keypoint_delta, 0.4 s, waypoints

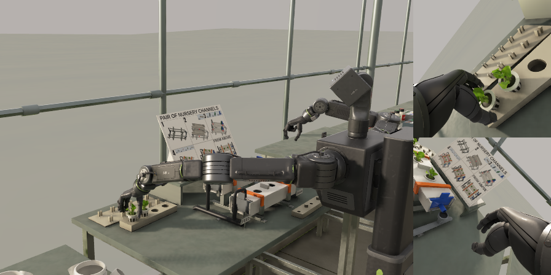R 413 489 2001, -13 99 5, -92 -14 37, 27, tips 12 19 104, 20 59 106, 6 60 106, -8 34 56, -18 33 50. L -264 665 1508, -8 100 -2, 78 5 -62, 58, tips 13 -4 105, 18 -75 105, 3 -75 105, -10 -75 102, -22 -73 92. Base. Camera 1545, 0 24 97, 100 -2 0

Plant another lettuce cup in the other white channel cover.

R501500500504501499496499502t500500500i500500500m500499500r500500499l500500500 L500514499504501499496499505t500500500i500500500m500501500r500500500l499497499 B500500500
